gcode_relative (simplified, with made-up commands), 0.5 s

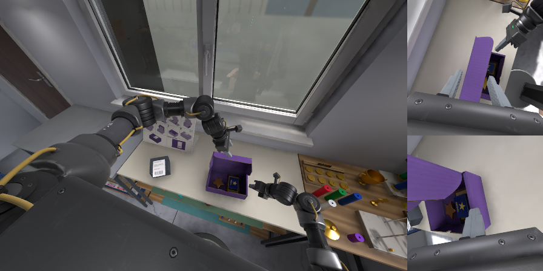R 502 -116 94, 29 52 -80, 13 -86 -50, 0. L 547 52 304, 19 -41 -89, -97 -20 -12, 54. Base. Camera 123 29 863, 62 24 -74, 36 -93 0

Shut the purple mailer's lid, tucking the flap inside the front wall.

T1 G91 G1 X0.0 Y0.0 Z0.0 A0.0 B0.0 C0.0 S0.2
T2 G91 G1 X14.1 Y3.5 Z-21.3 A0.7 B-0.5 C-1.2 S53.7
